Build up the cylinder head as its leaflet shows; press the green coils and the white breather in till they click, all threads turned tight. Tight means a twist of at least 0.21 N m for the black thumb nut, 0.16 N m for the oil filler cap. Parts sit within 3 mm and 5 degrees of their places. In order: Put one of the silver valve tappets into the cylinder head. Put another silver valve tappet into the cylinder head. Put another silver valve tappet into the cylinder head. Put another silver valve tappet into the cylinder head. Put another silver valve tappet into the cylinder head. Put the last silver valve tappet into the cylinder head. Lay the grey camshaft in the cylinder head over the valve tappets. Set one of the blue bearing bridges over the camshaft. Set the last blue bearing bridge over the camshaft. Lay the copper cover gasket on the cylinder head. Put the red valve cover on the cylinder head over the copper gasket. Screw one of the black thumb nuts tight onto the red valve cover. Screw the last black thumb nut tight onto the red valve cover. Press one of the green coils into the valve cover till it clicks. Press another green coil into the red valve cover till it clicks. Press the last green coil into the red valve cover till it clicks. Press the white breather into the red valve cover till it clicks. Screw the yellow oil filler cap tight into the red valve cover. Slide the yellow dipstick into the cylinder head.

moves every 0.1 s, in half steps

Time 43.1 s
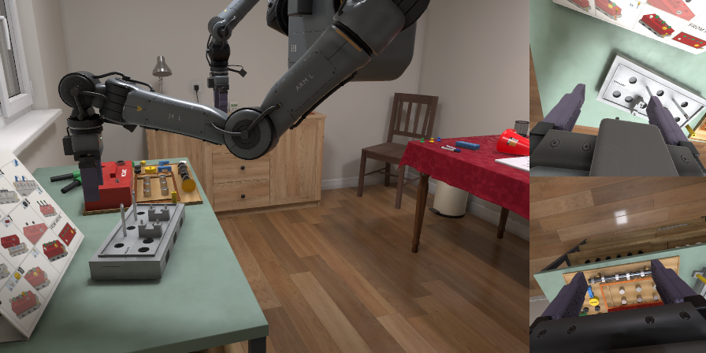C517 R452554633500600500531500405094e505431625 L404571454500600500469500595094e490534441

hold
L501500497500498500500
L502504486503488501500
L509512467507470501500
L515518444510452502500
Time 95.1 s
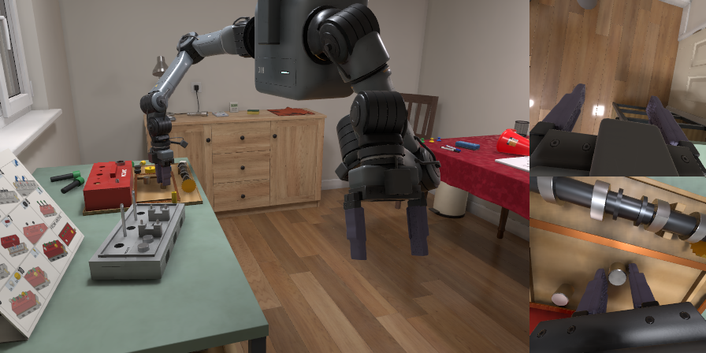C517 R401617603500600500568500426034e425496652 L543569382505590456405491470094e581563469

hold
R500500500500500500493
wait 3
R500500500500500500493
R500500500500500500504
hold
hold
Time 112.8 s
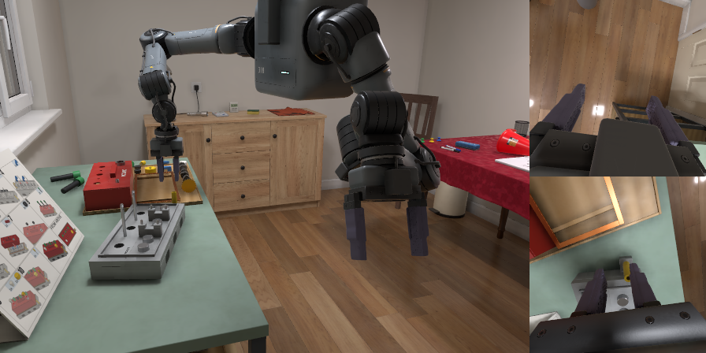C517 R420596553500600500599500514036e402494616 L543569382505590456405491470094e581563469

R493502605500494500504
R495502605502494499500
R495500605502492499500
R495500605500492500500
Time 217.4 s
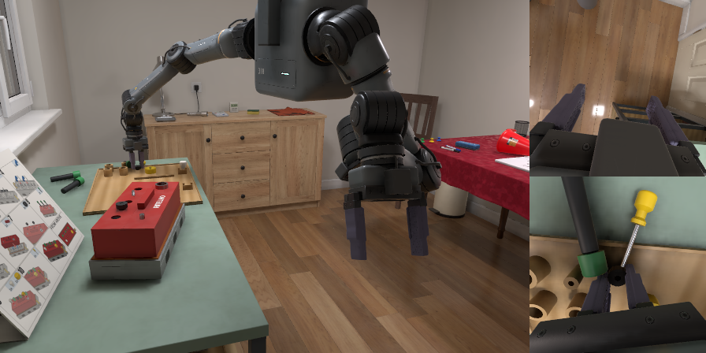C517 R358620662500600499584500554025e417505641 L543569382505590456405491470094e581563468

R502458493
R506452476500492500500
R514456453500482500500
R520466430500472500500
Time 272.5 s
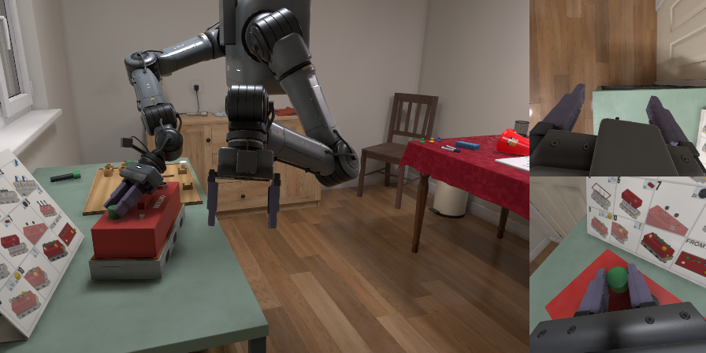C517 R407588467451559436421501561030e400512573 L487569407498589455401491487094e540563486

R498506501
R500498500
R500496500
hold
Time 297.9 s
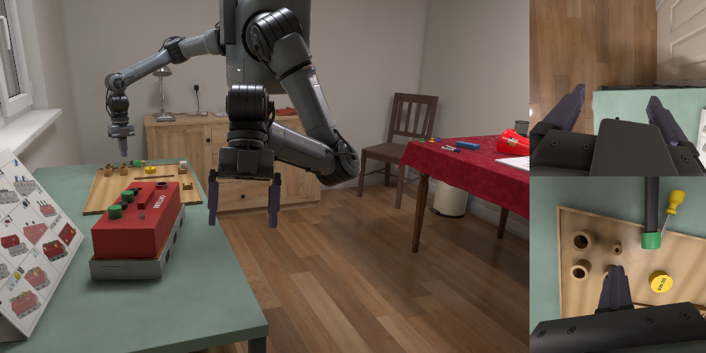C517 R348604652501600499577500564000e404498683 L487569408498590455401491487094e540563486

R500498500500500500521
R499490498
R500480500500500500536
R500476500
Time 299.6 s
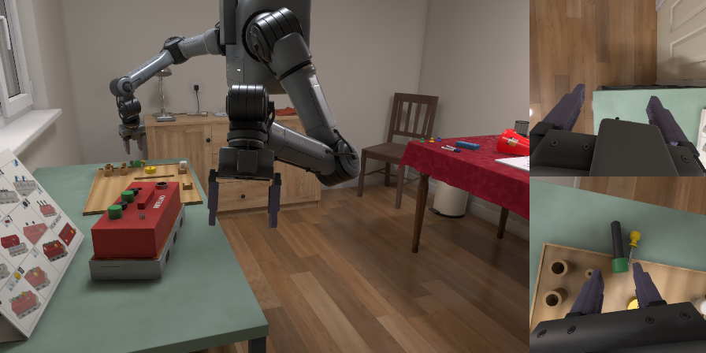C517 R355601665486589543579484559044e404499682 L487569408498590455401491487094e540563486

R509518518528500507500
R505522511520500506500
R504516505
hold
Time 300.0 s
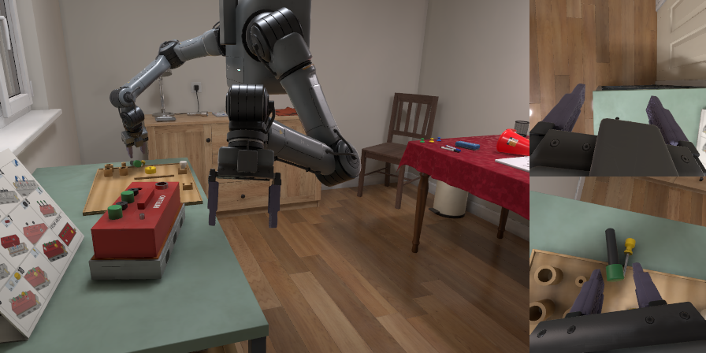C517 R357605666482582554580480557044e400502677 L487569407498589455401491488094e540563486

hold
hold
R500518500500502500500
R500536500502504499500e487512482
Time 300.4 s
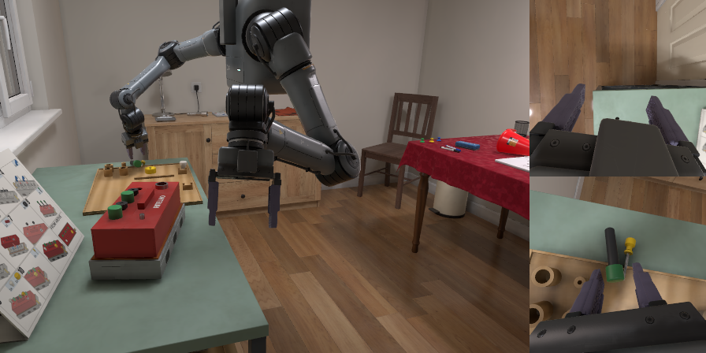C517 R357608667483582554580479556044e400503676 L487569408498590455401491487094e540563486

R500542500e486512480
R499538498
R500536500
R501532502
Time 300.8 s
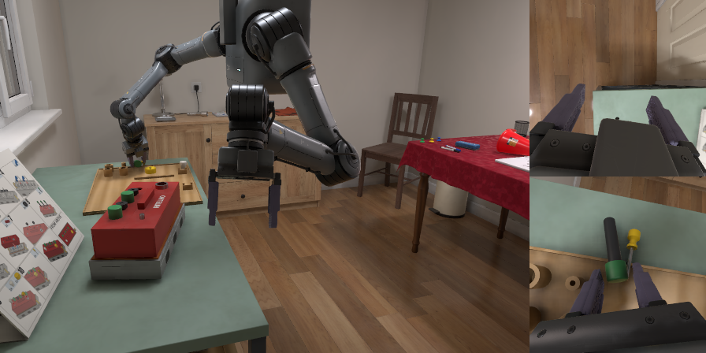C517 R357616667484582555581479555044e397507672 L487569408498589455401491487094e540563486

R500518500
hold
hold
R500498500498500501460
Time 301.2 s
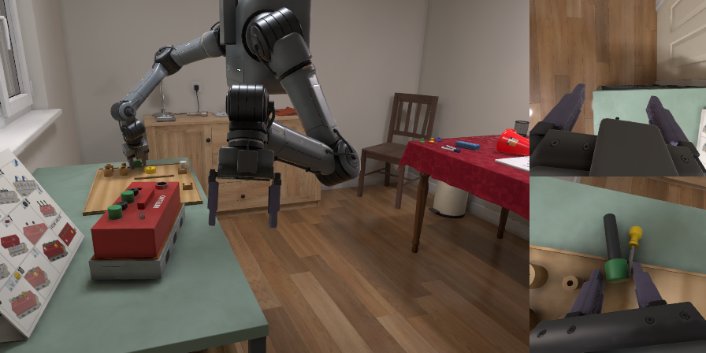C517 R357618667484582555581479556044e397508671 L487569408498590455401491487094e540563486

R500500500498500501460
R500500500500500500460
hold
R500500500500500500466
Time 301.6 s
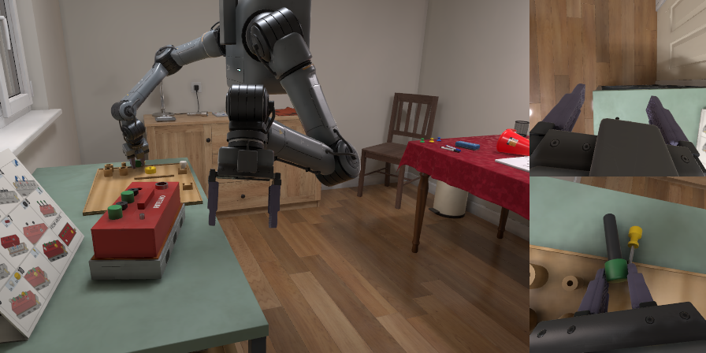C517 R357618667484582554581479556030e397508672 L487569408498590455401491487094e540563486

R500500500
hold
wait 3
R501474497
R503450492
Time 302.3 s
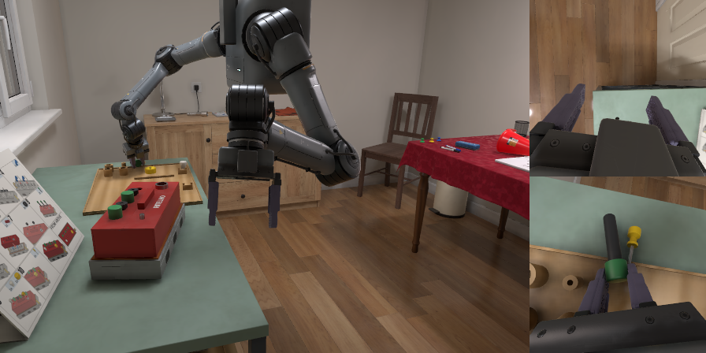C517 R357615666483582554580480556030e398507673 L487569407498589455401491487094e540563486

R508438474494498496500
R514436451485496492500e502458513
R520444426481494489500e491452500
R524452411478494486500e483448488
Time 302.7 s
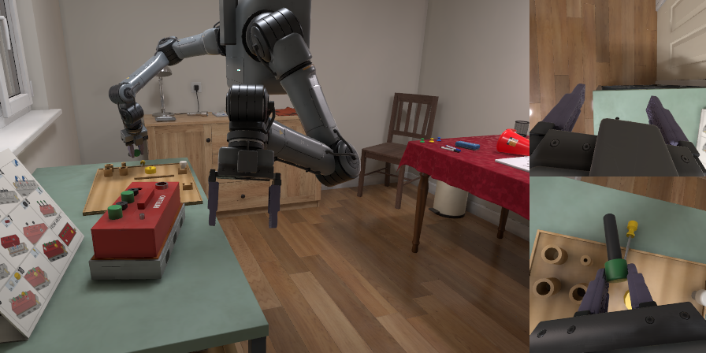C517 R360602656486588545578481560030e398498676 L487569408498590456401491487094e540563486

R529462402477494484500e481454483
R533468400477494484500e480462476
R533470398477494484500e480470472
R531470397477494484500e482482475
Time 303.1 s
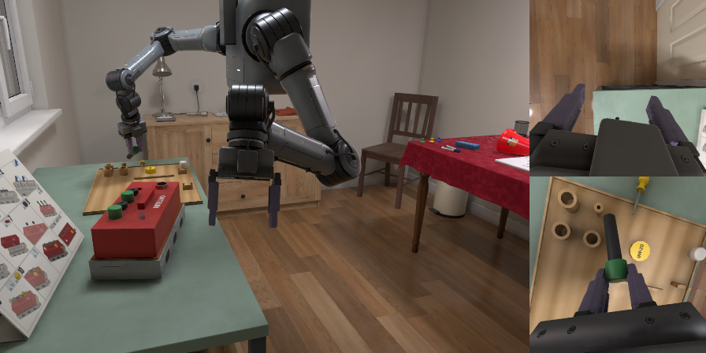C517 R367594634495596529573484567030e394489671 L487569408498589455401491487094e540563486

R531470397477492484500e483488477
R533470396476492483500e481480469 Le497498504
R533470396478494482500e478474459
R531470397479494483500e480482463
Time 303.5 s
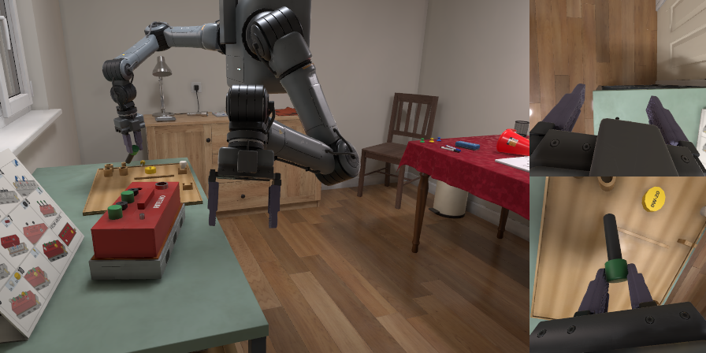C517 R373588614505599514568487572030e390485664 L487569408498590456401491487094e539563486

R533468398478494482500e484494466
R533468398478494482500e484496466
R532470400480492481500e482498462
R532468399480492481500e482500458
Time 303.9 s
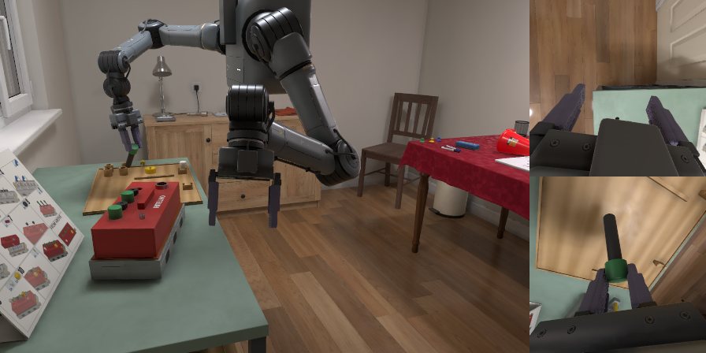C517 R381580588520598497561490578030e386484656 L487569408498590455401491487094e540563486

R532466399480494481500e484502457
R533466398480494481500e482502458
R534466400480494481500
R532466400480494481500
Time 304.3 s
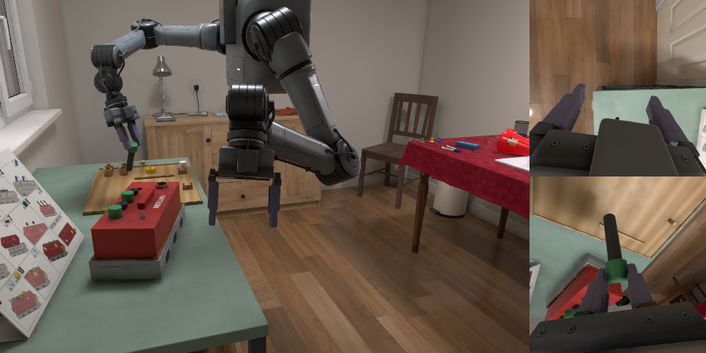C517 R389573566535592484556494583030e382485646 L487569408498589455401491488094e540562486

R532466400482494480500
R532466400482494480500
R533466402482492480500
R533466402483492479500
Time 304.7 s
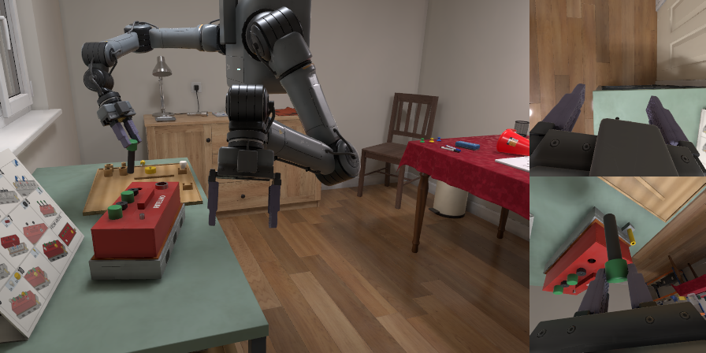C517 R397565544550583474551497586030e380488633 L487569408498589455401491487094e540562486

R532466403483494479500
R531470406483494479500
R526488424488496484500
R518506445493498490500
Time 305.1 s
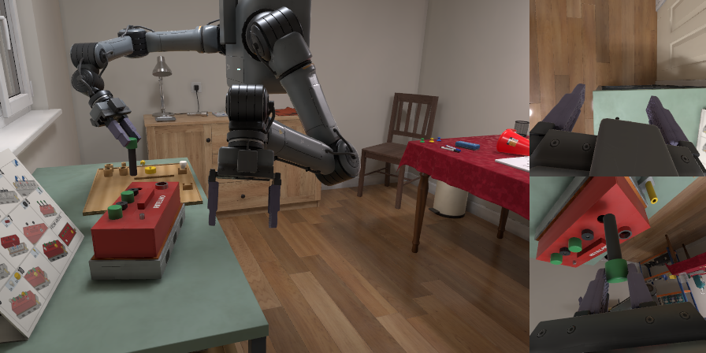C517 R403560523563571468546499589030e379493618 L487569408498589455401491487094e540562486

R510522469
R503530488
R501522497
hold
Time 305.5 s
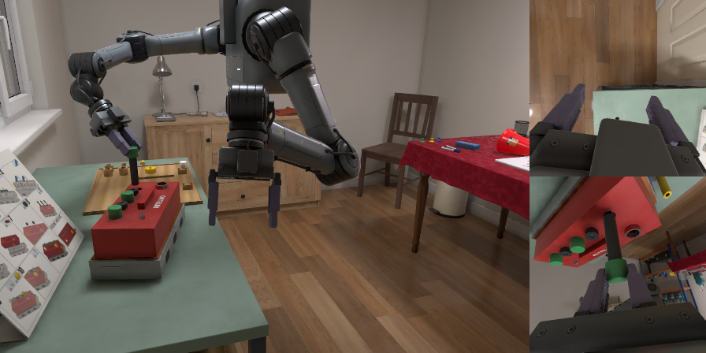C517 R405565519564569467546500589030e380496614 L487569408498589455401491488094e539562486

hold
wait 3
R499500503
hold
hold
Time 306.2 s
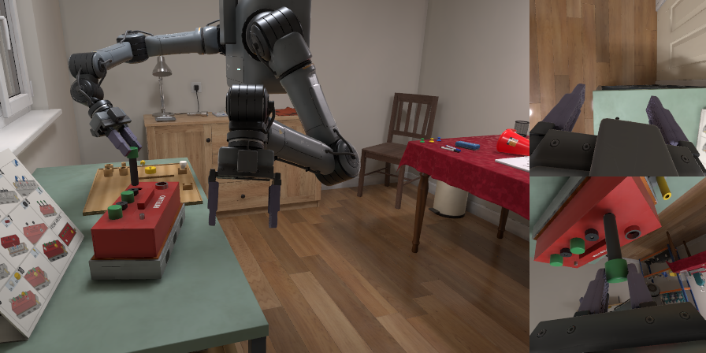C517 R405565519564569467546500589030e380496614 L487569408498590455401491487094e539562486

hold
R508502494499500498500
R514506491
R510512493
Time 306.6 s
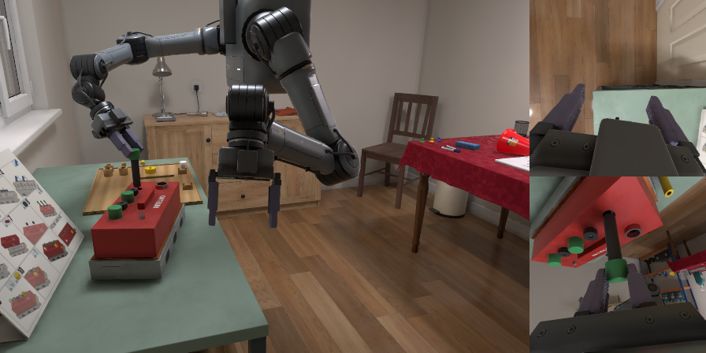C517 R406566518565569467546500589030e380497613 L487569408498590455401491487094e539562486

R504518498
R500518500
R500516500
R500510500
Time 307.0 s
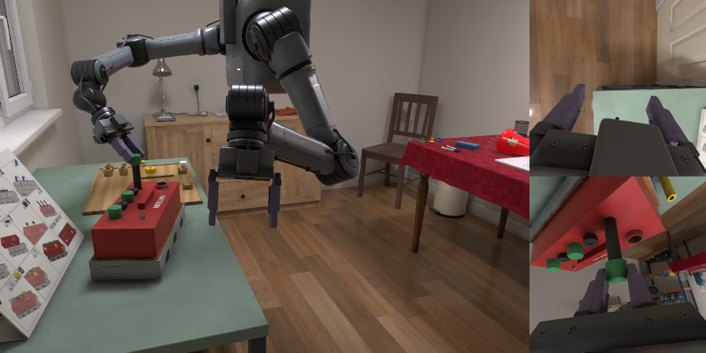C517 R407570518565569467546499589030e381499613 L487569408498590455401491487094e539562486

hold
hold
R499516498
R499532498
